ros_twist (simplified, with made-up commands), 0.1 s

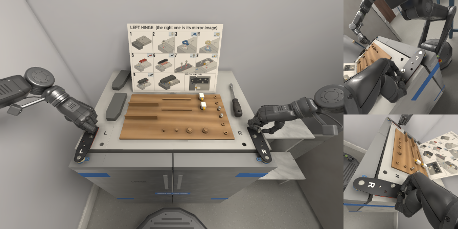R 437 -341 10, 1 4 -100, 35 94 4, 7, tips 17 31 107, 18 63 108, 6 44 73, -10 40 65, -22 40 58. L 436 329 10, -3 -3 -100, 39 92 -4, 7, tips 17 -31 107, 18 -63 108, 6 -43 74, -10 -40 66, -21 -39 59. Base. Head 0 43. Camera 128 0 467, 65 0 -76, 0 -100 0

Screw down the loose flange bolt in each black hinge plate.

right_twist: {linear: {x: -0.006, y: 0.010, z: -0.006}, angular: {x: -0.01, y: -0.04, z: 2.15}}
right_gripper: {position: 0.007}
right_thumb: {thumb_x: 0.000, thumb_y: 0.012, thumb_z: 0.000}
right_index: {index_x: 0.000, index_y: 0.000, index_z: 0.000}
right_middle: {middle_x: 0.000, middle_y: 0.000, middle_z: 0.000}
right_ring: {ring_x: 0.000, ring_y: 0.000, ring_z: 0.000}
right_little: {little_x: 0.005, little_y: -0.005, little_z: 0.011}
left_twist: {linear: {x: 0.005, y: 0.004, z: -0.008}, angular: {x: 0.01, y: 0.01, z: 2.13}}
left_gripper: {position: 0.007}
left_thumb: {thumb_x: 0.001, thumb_y: -0.010, thumb_z: 0.000}
left_index: {index_x: -0.002, index_y: 0.011, index_z: -0.004}
left_middle: {middle_x: 0.000, middle_y: 0.000, middle_z: 0.000}
left_ring: {ring_x: 0.000, ring_y: -0.008, ring_z: 0.012}
left_little: {little_x: 0.000, little_y: 0.000, little_z: 0.000}
cmd_vel: {linear: {x: 0.000, y: 0.000}, angular: {z: 0.00}}
head: {pan: 0.00, tilt: 0.00}
